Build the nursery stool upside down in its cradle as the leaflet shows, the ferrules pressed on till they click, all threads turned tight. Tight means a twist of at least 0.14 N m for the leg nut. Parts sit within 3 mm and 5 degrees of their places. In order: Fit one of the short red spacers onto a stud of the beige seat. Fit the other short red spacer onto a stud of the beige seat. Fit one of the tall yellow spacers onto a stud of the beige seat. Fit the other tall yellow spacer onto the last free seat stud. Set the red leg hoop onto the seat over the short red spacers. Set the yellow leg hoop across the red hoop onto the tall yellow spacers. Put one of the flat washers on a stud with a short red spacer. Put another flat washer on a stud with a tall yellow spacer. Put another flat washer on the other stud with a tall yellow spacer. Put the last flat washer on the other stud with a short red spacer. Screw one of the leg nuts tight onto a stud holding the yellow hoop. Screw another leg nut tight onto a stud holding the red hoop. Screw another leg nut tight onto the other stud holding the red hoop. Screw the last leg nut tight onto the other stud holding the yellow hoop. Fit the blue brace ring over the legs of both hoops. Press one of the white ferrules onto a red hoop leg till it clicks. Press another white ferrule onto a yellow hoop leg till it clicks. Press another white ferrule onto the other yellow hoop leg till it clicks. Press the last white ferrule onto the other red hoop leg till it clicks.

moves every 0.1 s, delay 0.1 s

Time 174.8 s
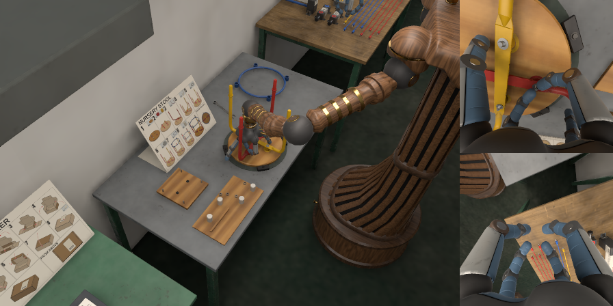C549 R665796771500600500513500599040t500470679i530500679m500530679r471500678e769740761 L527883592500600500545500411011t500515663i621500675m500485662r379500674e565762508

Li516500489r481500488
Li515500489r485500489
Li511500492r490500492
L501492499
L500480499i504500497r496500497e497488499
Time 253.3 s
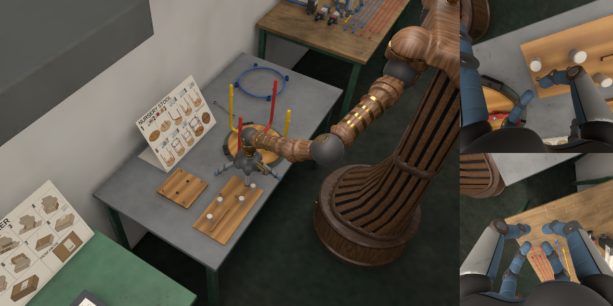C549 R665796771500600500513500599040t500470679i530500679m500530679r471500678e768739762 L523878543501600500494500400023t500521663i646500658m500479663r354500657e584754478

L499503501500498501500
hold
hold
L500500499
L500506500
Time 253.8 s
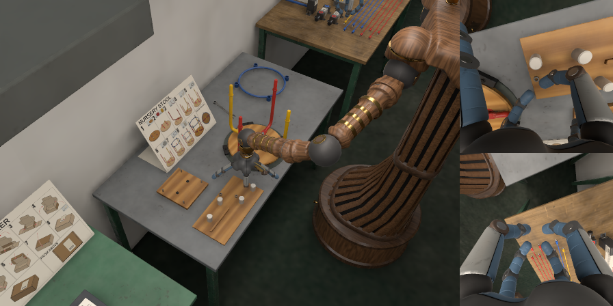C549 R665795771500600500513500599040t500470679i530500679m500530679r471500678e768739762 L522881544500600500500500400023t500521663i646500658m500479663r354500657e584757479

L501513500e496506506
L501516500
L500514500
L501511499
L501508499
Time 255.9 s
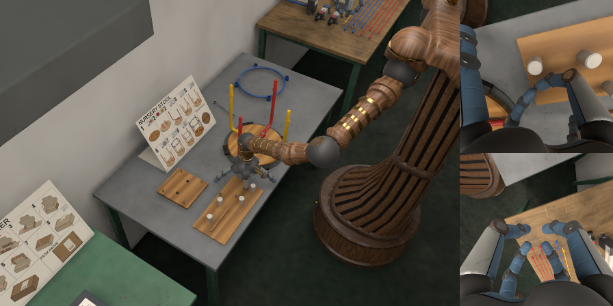C549 R665796771500600500513500599040t500470679i530500679m500530679r471500678e768739762 L522886544500600500501500400006t500513663i637500665m500487662r363500664e583760481

L505455500500490500500r508500505
L506448500500486500500i495500503r508500505
L507446499500483499500e507470488
L508446499500482499500r506500504e506467490
L508446500500482499500i497500502r505500503e507470491
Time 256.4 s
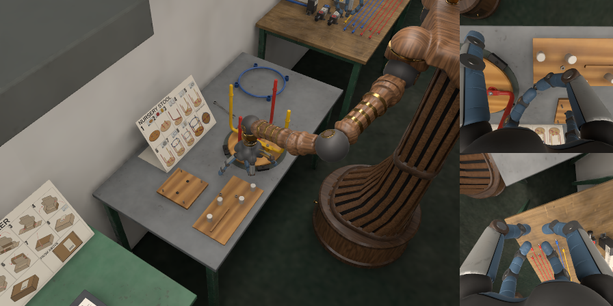C549 R665795771500600500513500599040t500470679i530500679m500530679r471500678e768739762 L524859544499600500525500403006t500513663i628500671m500487662r374500672e587745474

L508445500500482499500e508471491
L508445499501482499500e508469494
L508446500501482499500e508469494
L509447503500481499500e507470496
L509449507500481499500e503470501
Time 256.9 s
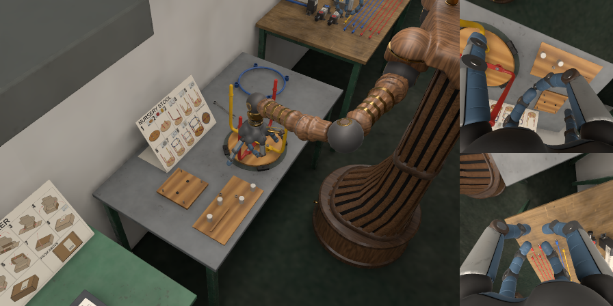C549 R665795771500600500513500599040t500470679i530500679m500530679r471500678e768740762 L528828545499600500557501418006t500513663i625500673m500487662r378500674e593727468

L510457516500481499500e499474505
L510462526500481499500
L511472538500483499500
L512484547501484499500e476490523
L512495551500486500500e470495529
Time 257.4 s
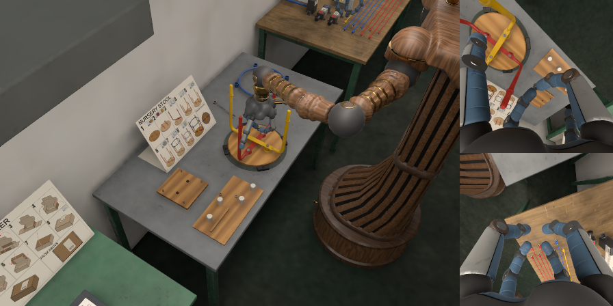C549 R665796771500600500513500599040t500470679i530500679m500530679r471500678e768739762 L534809559500600500582500443006t500513663i625500673m500487662r378500674e591713472

L511504552500489500500e467502533
L509513551501489500500e467509535
L506519548501488500500e468514536
L503528541501485500500e471520534
L500536534501483500500e475526530
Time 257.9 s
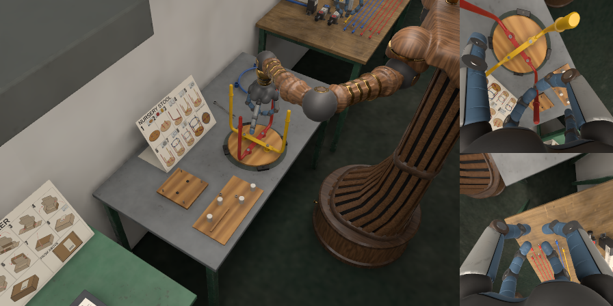C549 R665796771500600500513500599040t500470679i530500679m500530679r471500678e768739762 L538815587500600500594500465006t500513663i625500673m500487662r378500674e574715490

L495543522501482500500e480530526
L492547511501482501500e486532519
L490550502501482501500e492534510
Re497500501 L488551495501482501500e495537507
L486552493501482501500e498539505
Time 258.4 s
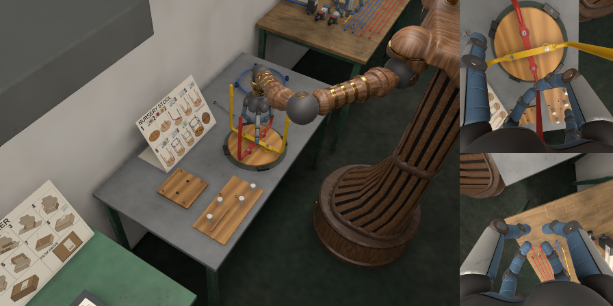C549 R665796771500600500513500599040t500470679i530500679m500530679r471500678e769739761 L534841596501600500600499500006t500513663i625500673m500487662r378500674e564730502

L486552492500482501500e499536505
L487551492500483501500e500535506
L489548493500485501500e501535507
L493539495501490501500e501528507
L496530496501495501500
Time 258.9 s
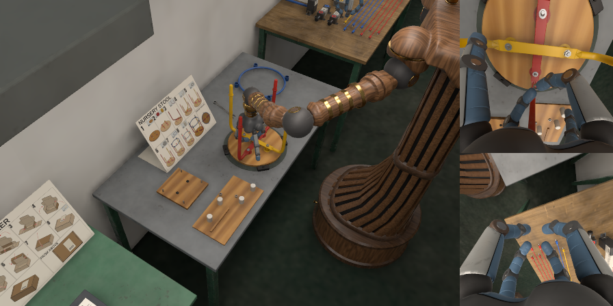C549 R665796771500600500513500599040t500470679i530500679m500530679r471500678e769739761 L527869593501600500595499531006t500513663i625500673m500487662r378500674e563750506

L499516497
L500504498
L500499499500500501500
L501499499
hold
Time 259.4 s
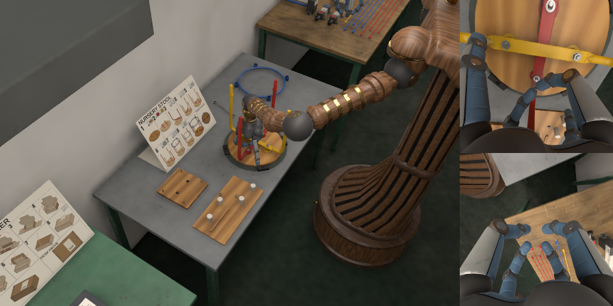C549 R665796771500600500513500599040t500470679i530500679m500530679r471500678e769739761 L527875592500600500594500534006t500513663i625500673m500487662r378500674e564756507

Lt500496497i501500499m500504497r499500499
hold
Lm500504498
Li501500499r499500499
Li501500499m500505497r499500499
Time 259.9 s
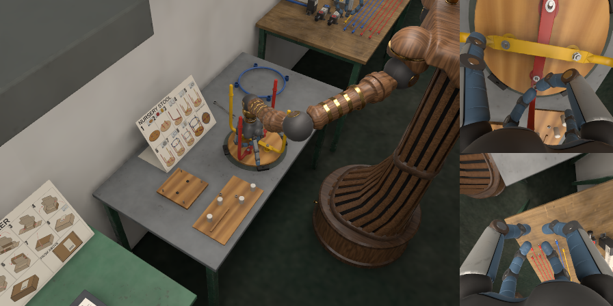C549 R665796771500600500513500599040t500470679i530500679m500530679r471500678e769739761 L527875592500600500594500534006t500512662i626500672m500487663r378500674e564756507

Lt500497498
Li501500499r499500499
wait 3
Li501500499r497500498
hold
Lr497500498
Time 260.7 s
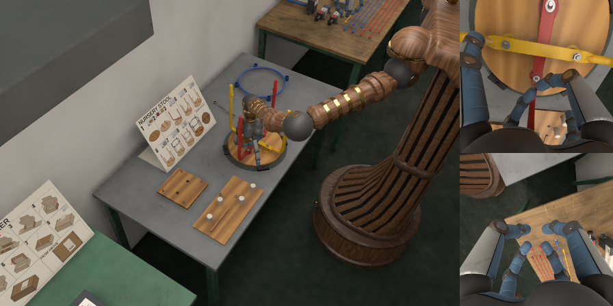C549 R665796771500600500513500599040t500470679i530500679m500530679r471500678e769739761 L527875592500600500594500534006t500512662i627500671m500487663r375500671e564756507

Li501500499r497500498
Li501500499r497500498
Lr497500498
Li501500499r497500498
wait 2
L501507499500501500500
L501514499500502500500
L501514499
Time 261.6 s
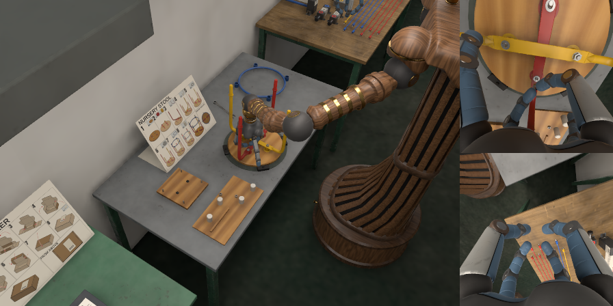C549 R665796771500600500513500599040t500470679i530500679m500530679r471500678e769739761 L527877592500600500594500533006t500512662i629500669m500487663r369500668e564758508

L500510499
L500506499i501500499r497500498
Li501498499
Li501498499
L500500498499500500500i501498499r497500498
